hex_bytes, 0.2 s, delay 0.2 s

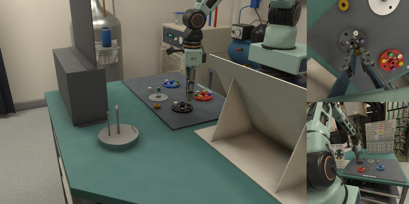R 138 401 975, -1 100 0, -2 0 100, 13. Base. Camera 470, 0 41 91, 100 0 0

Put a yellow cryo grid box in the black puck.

80180982D800800800F2E800800800
